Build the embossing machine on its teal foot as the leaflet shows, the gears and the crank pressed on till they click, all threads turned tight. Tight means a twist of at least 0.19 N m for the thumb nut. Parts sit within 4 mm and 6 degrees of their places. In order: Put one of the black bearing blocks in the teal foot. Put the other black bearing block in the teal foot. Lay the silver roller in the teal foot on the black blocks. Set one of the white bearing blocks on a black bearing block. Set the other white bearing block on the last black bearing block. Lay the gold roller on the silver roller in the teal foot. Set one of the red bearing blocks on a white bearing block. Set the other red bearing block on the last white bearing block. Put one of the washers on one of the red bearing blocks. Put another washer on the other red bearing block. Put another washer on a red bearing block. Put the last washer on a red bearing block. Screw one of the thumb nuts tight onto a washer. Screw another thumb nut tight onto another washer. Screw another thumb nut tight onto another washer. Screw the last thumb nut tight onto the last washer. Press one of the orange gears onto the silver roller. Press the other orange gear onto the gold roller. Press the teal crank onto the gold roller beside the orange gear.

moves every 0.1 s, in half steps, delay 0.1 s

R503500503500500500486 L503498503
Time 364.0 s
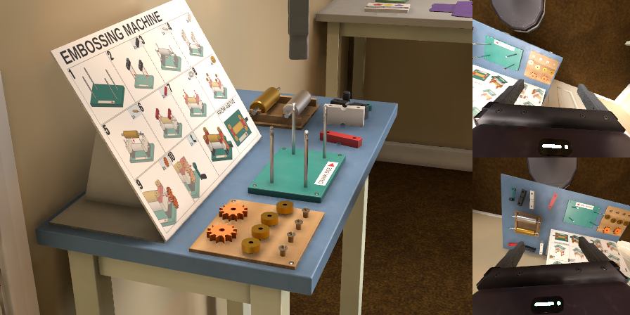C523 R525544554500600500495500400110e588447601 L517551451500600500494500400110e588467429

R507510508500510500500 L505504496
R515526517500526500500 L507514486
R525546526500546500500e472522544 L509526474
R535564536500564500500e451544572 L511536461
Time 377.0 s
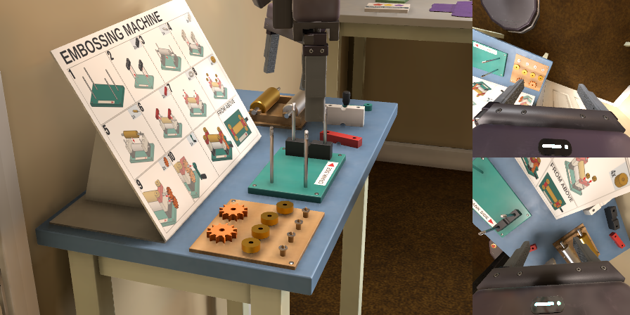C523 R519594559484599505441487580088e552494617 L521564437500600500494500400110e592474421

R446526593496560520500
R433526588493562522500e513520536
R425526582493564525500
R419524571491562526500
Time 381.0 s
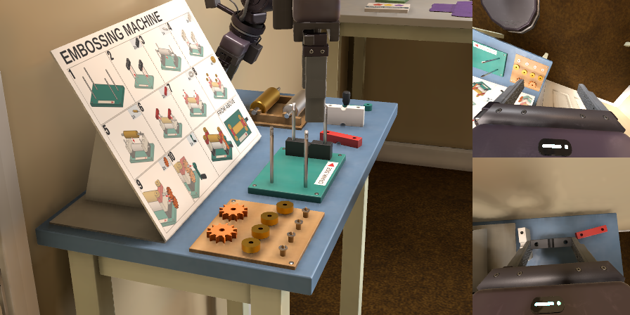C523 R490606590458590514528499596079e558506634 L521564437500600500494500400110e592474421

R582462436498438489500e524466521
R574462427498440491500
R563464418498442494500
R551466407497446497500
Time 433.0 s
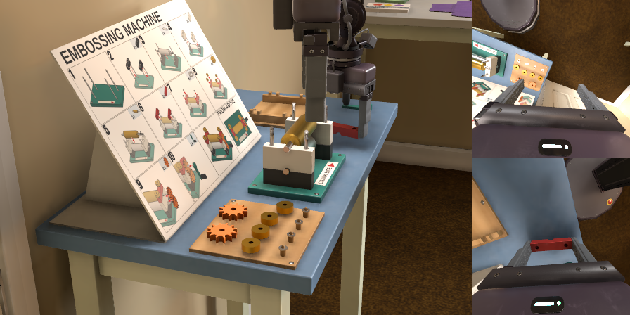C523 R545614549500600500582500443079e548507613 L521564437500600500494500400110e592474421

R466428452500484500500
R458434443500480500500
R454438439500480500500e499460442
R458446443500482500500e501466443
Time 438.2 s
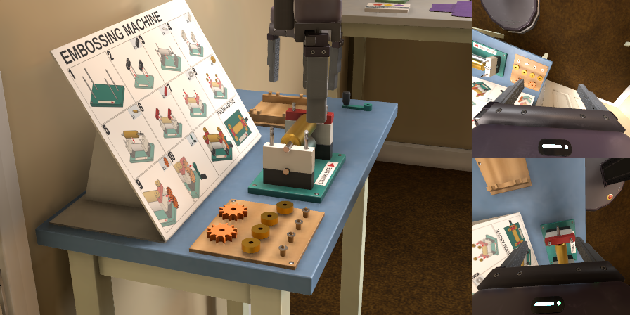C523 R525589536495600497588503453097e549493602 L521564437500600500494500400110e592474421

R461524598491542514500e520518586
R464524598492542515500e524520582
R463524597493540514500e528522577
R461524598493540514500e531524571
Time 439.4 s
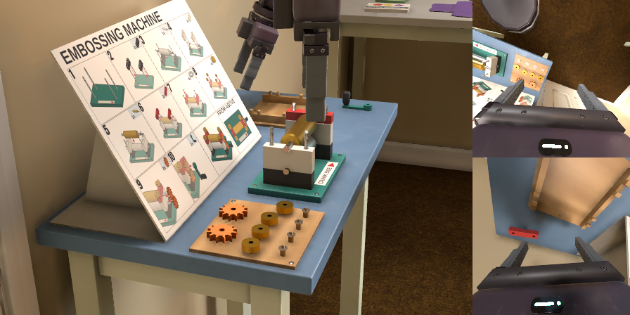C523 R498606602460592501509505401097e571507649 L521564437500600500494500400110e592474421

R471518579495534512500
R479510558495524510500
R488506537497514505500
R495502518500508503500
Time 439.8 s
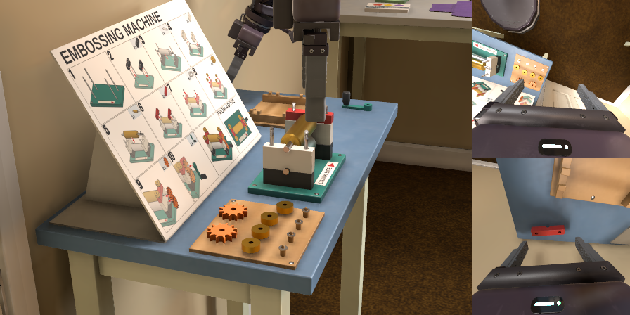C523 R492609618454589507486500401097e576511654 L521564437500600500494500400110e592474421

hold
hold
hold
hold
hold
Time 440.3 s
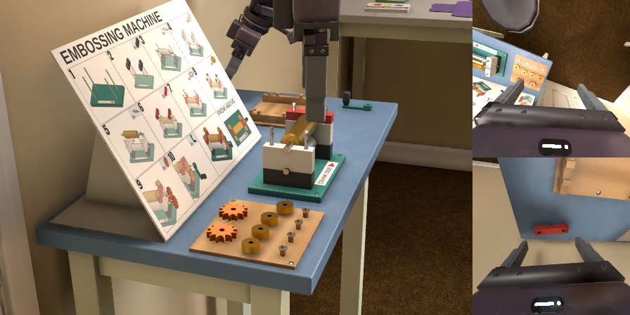C523 R492610619454588508484500401097e577512654 L521564437500600500494500400110e592474421

R502498499
hold
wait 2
R502512499e492498491
R500526500
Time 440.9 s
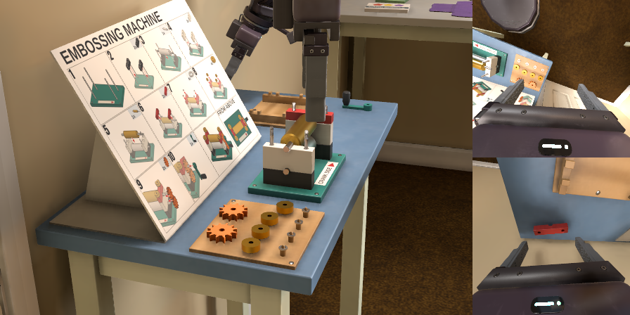C523 R492610619454588508484501401097e576512654 L521564437500600500494500400110e592474421

R500536500
R501542502
R503534500
R503522500
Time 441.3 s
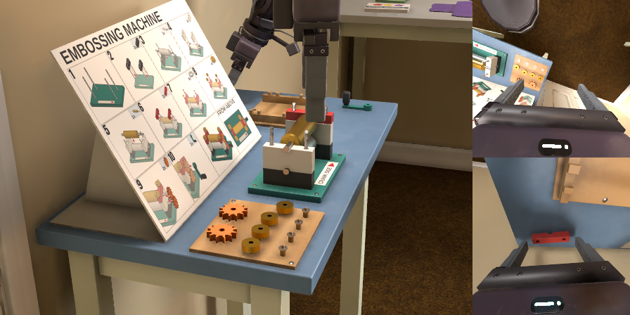C523 R491617619454588508484501401097e574514652 L521564437500600500494500400110e592474421

R503510500
hold
hold
R501498502498500501478
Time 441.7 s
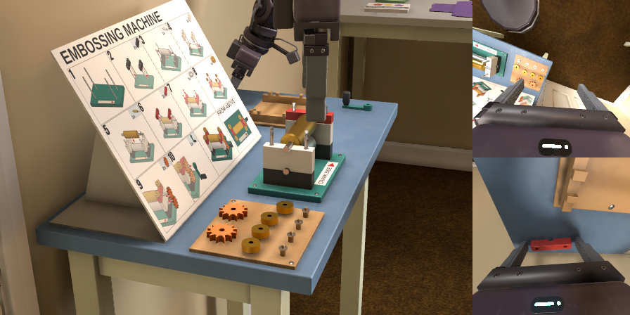C523 R491621619454588508484500401097e573516652 L521564437500600500494500400110e592474421

hold
hold
hold
hold
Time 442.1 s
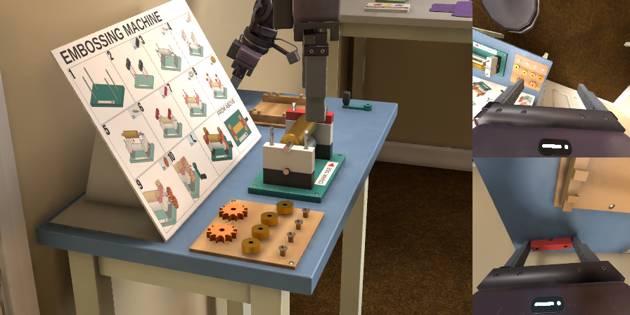C523 R491621619453588507484500401080e574516652 L521564437500600500494500400110e592474421

hold
R503498500500500500495
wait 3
R501484502
R500466500
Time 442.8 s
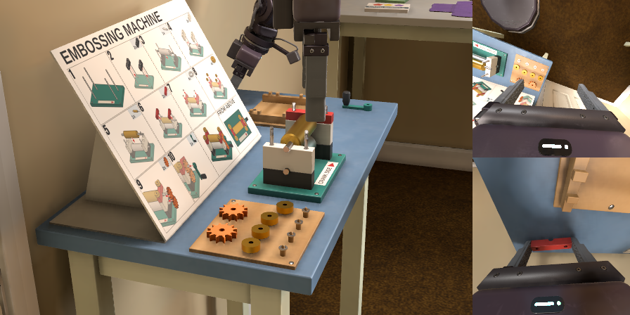C523 R492620619454588507484500401079e574516652 L521564437500600500494500400110e592474421

R502442496500498500500
R506426489500496500500
R507416472500490500500
R512416453502484499500
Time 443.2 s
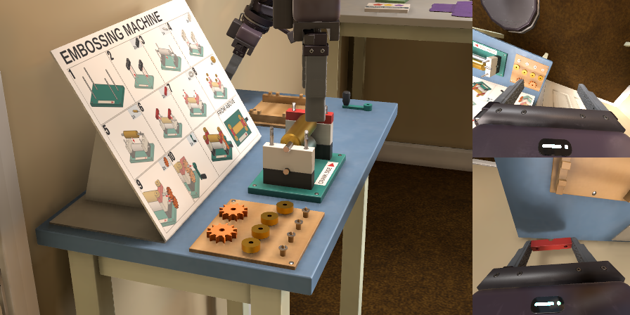C523 R492607617453588506487500401079e577512654 L521564437500600500494500400110e592474421

R516430430502478499500e492470491
R518452412500472500500e479476482
R520472402500468500500e472486477
R521484396500468500500e469490474
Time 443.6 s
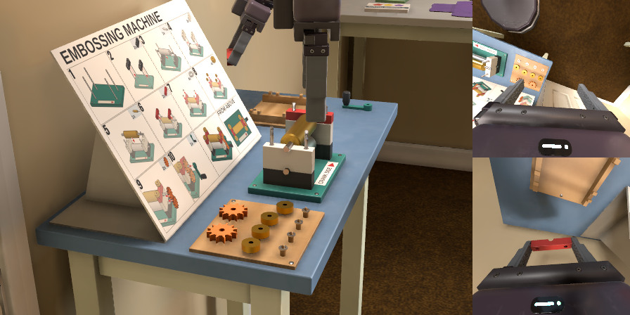C523 R495593600453588498505500400079e576506653 L521564437500600500494500400110e592474421

R522492395500466500500e465492469
R524492397498466501500e464492465
R525492395497466500500
R525494398499466498500
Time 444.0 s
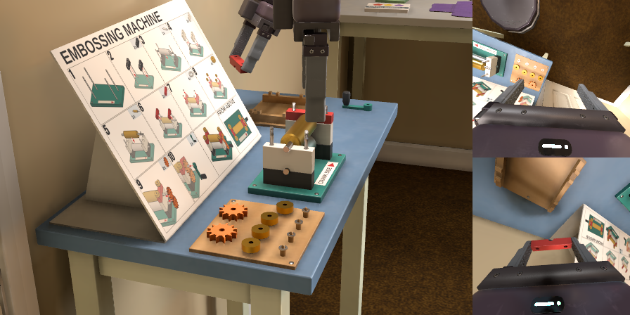C523 R500592577455588486531500405079e569503647 L521564437500600500494500400110e592475421

R525494398500468500500
R524492397500468500500e458492446
R525492398500466500500e460490442
R525492398498466501500e464498444
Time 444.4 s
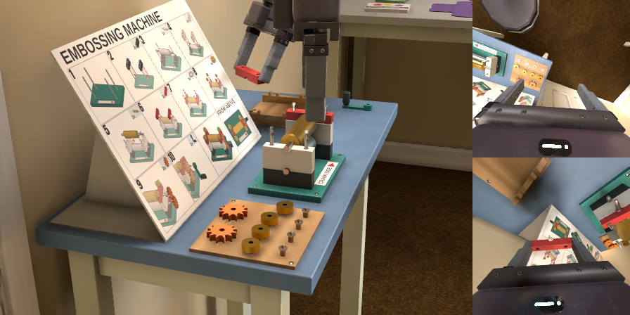C523 R504590553461588475554500416079e560502637 L521564437500600500494500400110e592475421

R525494398498466501500e466500440
R525492401500466500500
R526492400500466500500
R525492398499466498500
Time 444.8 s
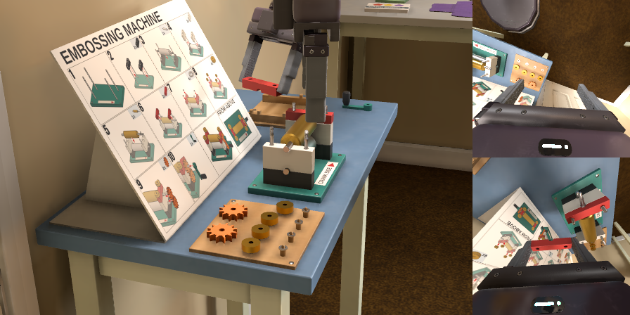C523 R510589530468588466574500433079e553502624 L521564437500600500494500400110e592475421

R526492400497468500500e477502425
R526492402498468501500e482496425
R524492412498470501500e486500427
R521492423500474500500
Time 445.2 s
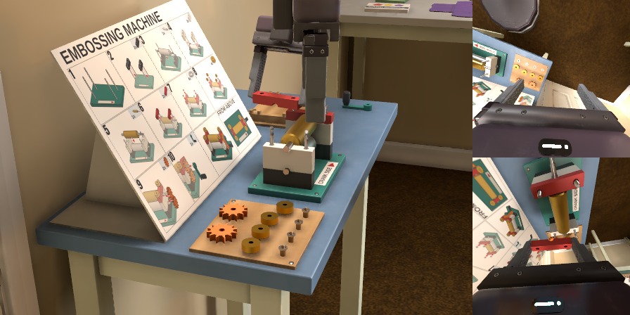C523 R515588508478588459589500454079e548502607 L521564437500600500494500400110e592474421

R516494446500482500500
R511496467498488501500
R507498486
R504498499
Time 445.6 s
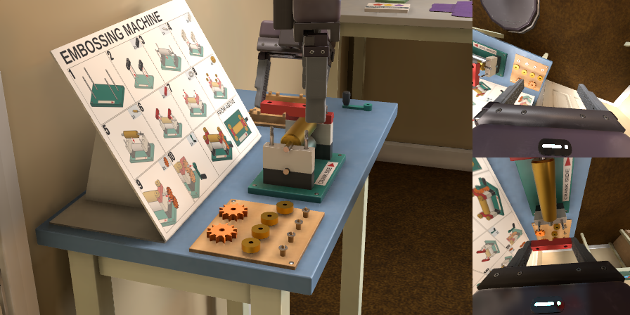C523 R517587496484588456594500465079e546502597 L521564437500600500494500400110e592474421

hold
hold
R501498502
hold
hold
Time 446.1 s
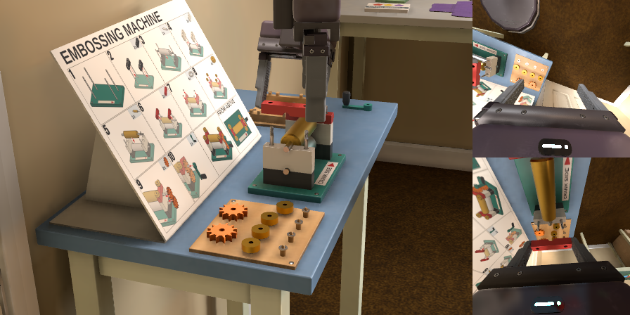C523 R517587496483588456594500465079e546502597 L521564437500600500494500400110e592474421

R501498504
hold
hold
hold
R504512507
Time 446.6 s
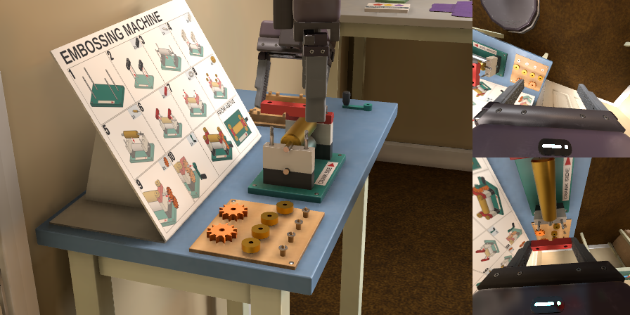C523 R517587497483588456594500465079e546502597 L521564437500600500494500400110e592474421

R506526513502500499500
R506526510
R504522507
R503518503
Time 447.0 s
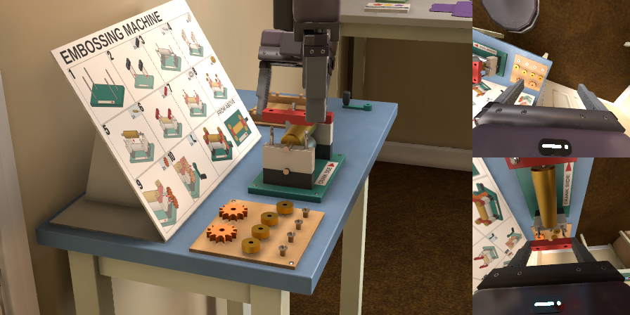C523 R518591498484589456594500465079e546505597 L521564437500600500494500400110e592475421

R501512502497500500500
R503510503494500500500e500506506
R502512506493500498500
R501512504495500497500
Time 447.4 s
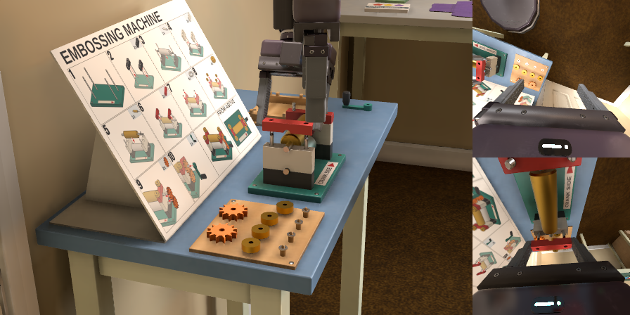C523 R518595498484588455594499465079e546507598 L521564437500600500494500400110e592474421

R501514504
hold
R501502504
hold
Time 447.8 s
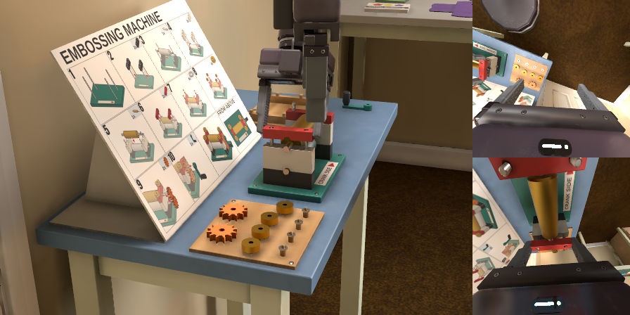C523 R518598498486587452594496465079e546509599 L521564437500600500494500400110e592474421

hold
R501506502505500503500
R501512502510500505500
R503512500
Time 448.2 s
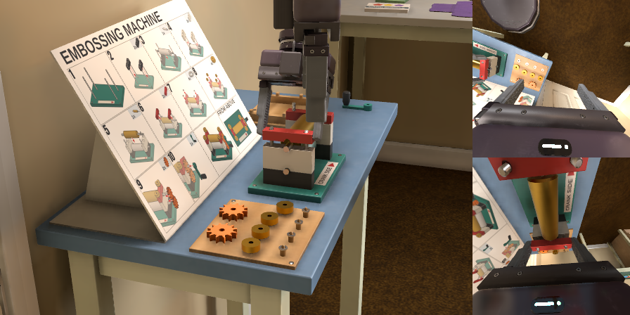C523 R518599498485588455594499465079e545509598 L521564437500600500494500400110e592474421

R503510500
R501506502
hold
hold
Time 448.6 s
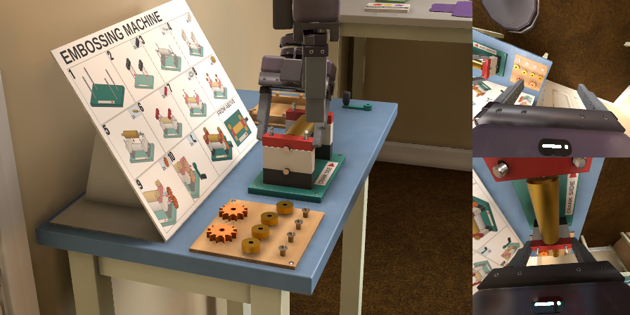C523 R518601498484588456594500465079e545510596 L521564437500600500494500400110e592474421

hold
R503498503500500500515
hold
hold
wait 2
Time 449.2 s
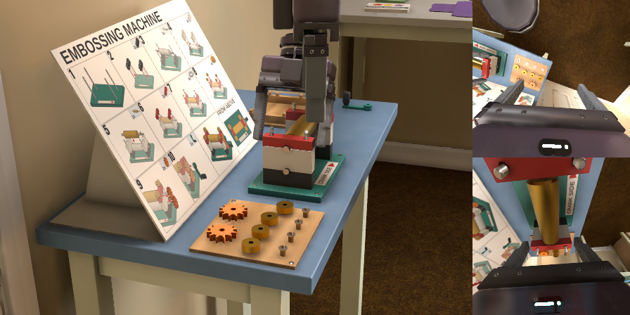C523 R518601498484588456594500465094e545510596 L521564437500600500494500400110e592474421

hold
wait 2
R503482500
R503462500
R501446502
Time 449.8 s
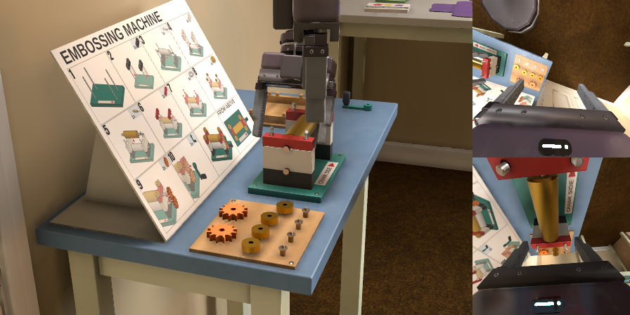C523 R518599498484588456594500465094e545509596 L521564437500600500494500400110e592474421

R503438503e505462506
R503446503
R503462500
R503482500
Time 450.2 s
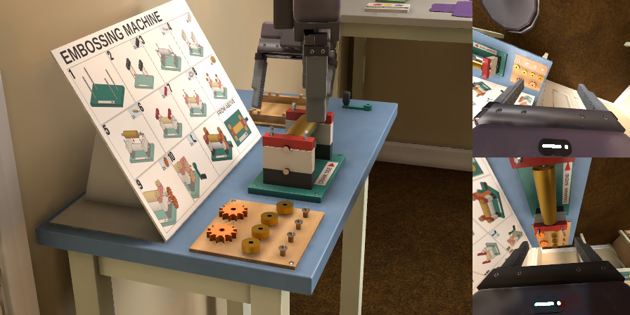C523 R518587498484588456594500465094e546502598 L521564437500600500494500400110e592475421

hold
hold
hold
R503498503 B500503499
B499509497
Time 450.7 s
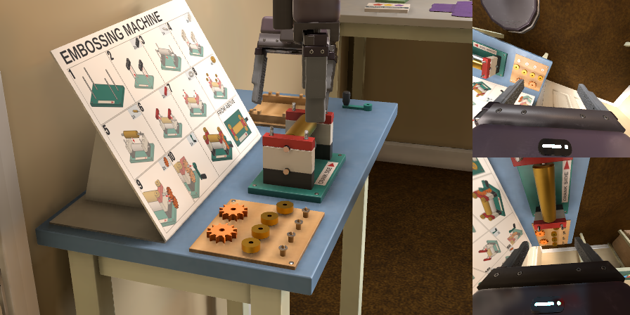C523 R518586498484588456594500465094e547501598 L521564437500600500494500400110e592475421

B497515494
B496521492
R503498497 B496527490
B496533488
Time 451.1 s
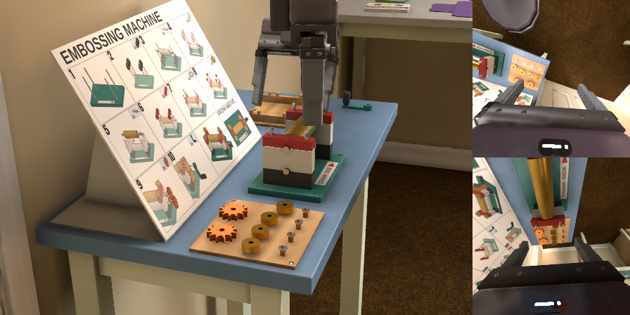C523 R518586494483588456593500464094e548501593 L520564433500600500493500400110e591475416

B495538487
B494542485
B494546483
B493549482
